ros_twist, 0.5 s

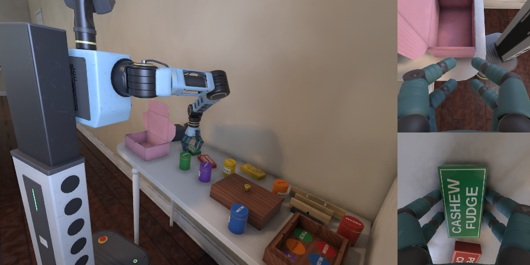R 497 -201 777, 0 0 -100, 88 -48 0, 57, tips 19 -37 131, 19 36 131, -19 36 131, -19 -36 131. L 371 187 927, -20 -61 -76, -95 31 0, 20, tips 19 18 131, 19 -18 131, -19 -18 131, -19 18 131. Base. Camera -398 -661 1217, 86 41 -32, 46 -88 10

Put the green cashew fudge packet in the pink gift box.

right_twist: {linear: {x: -0.002, y: -0.001, z: 0.013}, angular: {x: 0.00, y: 0.00, z: 0.00}}
right_gripper: {position: 0.034}
right_thumb: {thumb_x: 0.000, thumb_y: 0.021, thumb_z: -0.004}
right_index: {index_x: 0.000, index_y: -0.032, index_z: -0.006}
right_middle: {middle_x: 0.000, middle_y: -0.032, middle_z: -0.006}
right_ring: {ring_x: 0.000, ring_y: 0.032, ring_z: -0.006}
left_twist: {linear: {x: 0.000, y: 0.000, z: 0.000}, angular: {x: 0.00, y: 0.00, z: 0.00}}
left_gripper: {position: 0.020}
left_thumb: {thumb_x: 0.000, thumb_y: 0.000, thumb_z: 0.000}
left_index: {index_x: 0.000, index_y: 0.000, index_z: 0.000}
left_middle: {middle_x: 0.000, middle_y: 0.000, middle_z: 0.000}
left_ring: {ring_x: 0.000, ring_y: 0.000, ring_z: 0.000}
cmd_vel: {linear: {x: 0.000, y: 0.000}, angular: {z: 0.000}}
